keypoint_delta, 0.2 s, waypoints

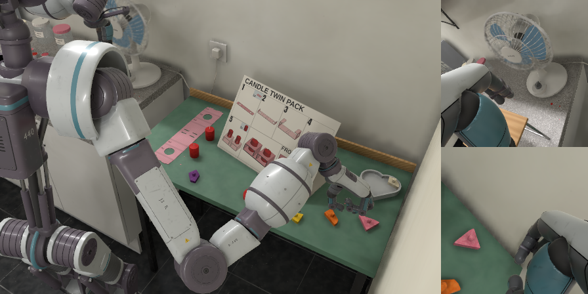R 371 985 817, -2 99 -15, 95 -3 -32, 9, tips 24 37 133, 26 79 135, 9 54 93. L -400 724 1334, 0 100 0, 28 0 -96, 119, tips 21 14 152, 30 -130 154, 6 -130 154. Base. Camera 1911, 0 66 75, 100 1 0

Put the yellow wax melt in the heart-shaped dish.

R460501513490500512494501498t500500500i500499499m500500500 L500500500i500500500m500500500
